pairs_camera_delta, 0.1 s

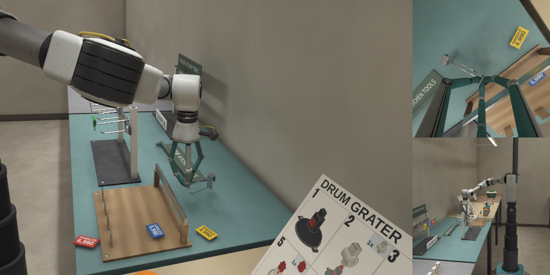R -61 136 1034, -4 92 40, -77 23 -60, 0, tips 0 -6 198, 4 4 199, -3 4 199. Base. Camera 589, 9 -93 -37

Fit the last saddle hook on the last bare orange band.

position x=-17 y=-53 z=+4 rotation rx=-0.1 ry=+0.4 rz=+0.5 grip=+50 thumb thumb_x=+0 thumb_y=+29 thumb_z=-14 index index_x=-35 index_y=-21 index_z=-21 middle middle_x=+35 middle_y=-22 middle_z=-22 | base forward=+0 left=+0 turn_left=+0.0
